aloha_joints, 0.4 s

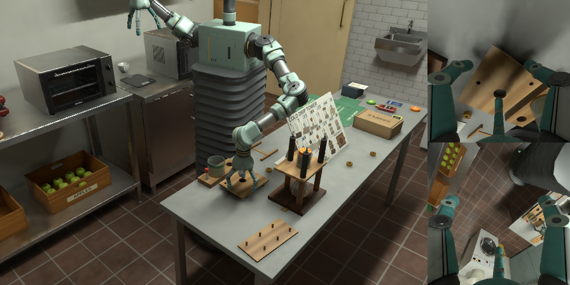R joints -29 134 68 100 -97 136 91, 365 -268 606, 0 0 -100, 0 100 0, 142, tips 0 -82 147, 71 41 147, -71 41 147. L joints 71 49 -100 81 -120 75 -23, 507 359 53, -1 0 -100, 80 -60 0, 100, tips 0 58 147, 50 -29 146, -50 -29 147. Torso joints 484. Base. Camera 1632 941 1001, -72 -47 -51, -54 84 -1
[1.238, 0.863, -1.754, 1.409, -2.093, 1.308, -0.403, 0.71, 0.000, 0.058, 0.147, 0.050, -0.029, 0.146, -0.050, -0.029, 0.147, -0.504, 2.336, 1.185, 1.744, -1.692, 2.374, 1.591, 1.00, 0.000, -0.082, 0.147, 0.071, 0.041, 0.147, -0.071, 0.041, 0.147, 0.484, 0.000, 0.000, 0.000]

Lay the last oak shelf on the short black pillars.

[1.219, 0.854, -1.749, 1.393, -2.096, 1.287, -0.395, 0.71, 0.000, 0.058, 0.147, 0.050, -0.030, 0.146, -0.050, -0.029, 0.147, -0.505, 2.336, 1.185, 1.744, -1.692, 2.374, 1.591, 1.00, 0.000, -0.082, 0.147, 0.071, 0.041, 0.147, -0.071, 0.041, 0.147, 0.484, 0.000, 0.000, 0.000]
